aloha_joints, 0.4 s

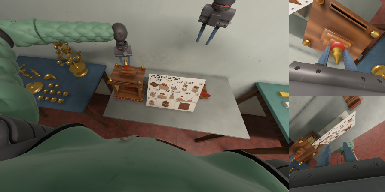R joints 111 52 -98 121 -75 91 91, 639 -195 1330, 0 0 -100, -38 -92 0, 36. L joints 91 55 -99 119 86 -82 80, 667 233 1111, 0 -1 -100, -26 97 -1, 38. Torso joints 847. Base. Head 9 59. Camera 132 11 1590, 51 8 -86, 16 -99 0
[1.586, 0.960, -1.735, 2.085, 1.497, -1.425, 1.395, 0.34, 1.942, 0.909, -1.704, 2.116, -1.301, 1.588, 1.589, 0.32, 0.847, 0.000, 0.000, 0.000, 0.157, 1.023]

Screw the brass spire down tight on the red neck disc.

[1.576, 0.961, -1.722, 2.087, 1.492, -1.433, 2.260, 0.34, 1.944, 0.908, -1.703, 2.115, -1.298, 1.590, 1.588, 0.32, 0.845, 0.000, 0.000, 0.000, 0.157, 1.022]
